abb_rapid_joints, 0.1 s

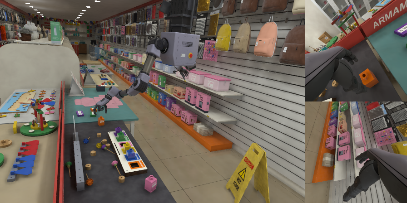R joints 39 38 50 157 69 -154, 542 -698 329, -35 -46 -82, 62 -77 16, 96, tips 15 -12 123, 26 105 124, 5 106 125, -16 106 122, -40 102 103. L joints -15 27 83 -12 -67 96, 302 560 117, 0 0 -100, -11 -99 0, 75, tips 15 -1 125, 25 -92 125, 5 -92 126, -11 -40 66, -27 -38 59. Torso joints 696. Base. Camera -1258 1244 745, 75 -60 -28, -60 -79 8
T_ROB_R: MoveAbsJ [39.5,37.7,49.5,157.5,68.6,-153.6], vmax, fine, tool0;
T_ROB_R: g_MoveTo 96.0;
T_ROB_R: Set_thumb [15.0,-12.0,123.1];
T_ROB_R: Set_index [25.9,105.4,124.4];
T_ROB_R: Set_middle [5.0,106.3,125.3];
T_ROB_R: Set_ring [-16.1,106.2,121.7];
T_ROB_R: Set_little [-39.7,102.0,103.2];
T_ROB_L: MoveAbsJ [-15.4,26.9,82.8,-12.1,-66.8,96.3], vmax, fine, tool0;
T_ROB_L: g_MoveTo 75.4;
T_ROB_L: Set_thumb [15.0,-1.4,124.5];
T_ROB_L: Set_index [24.6,-91.9,125.4];
T_ROB_L: Set_middle [5.0,-91.8,125.7];
T_ROB_L: Set_ring [-11.3,-40.0,65.7];
T_ROB_L: Set_little [-27.0,-37.6,59.4];
Set_torso [695.7];
Set_base [0.0,0.0,0.0];

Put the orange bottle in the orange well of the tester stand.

T_ROB_L: MoveAbsJ [-13.3,25.2,80.4,-13.5,-67.1,97.0], vmax, fine, tool0;
T_ROB_L: Set_thumb [15.1,-1.5,124.6];
T_ROB_L: Set_index [24.7,-91.8,125.4];
T_ROB_L: Set_middle [5.0,-91.9,125.8];
T_ROB_L: Set_ring [-11.6,-40.6,65.4];
T_ROB_L: Set_little [-27.3,-37.6,59.5];
Set_base [-0.2,-0.1,0.0];
